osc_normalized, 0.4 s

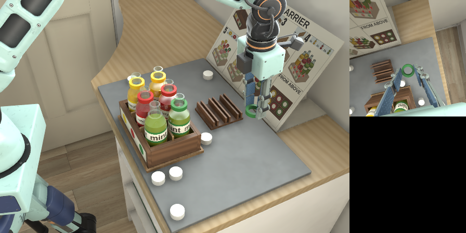R 637 83 158, 10 4 -99, 32 -95 -1, 39. Base. Camera 355 -557 738, 9 73 -68, 99 -12 0

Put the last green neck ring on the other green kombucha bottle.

[-0.612, -0.004, 0.286, 0.000, 0.000, 0.000, 0.57, 0.000, 0.000, 0.000]
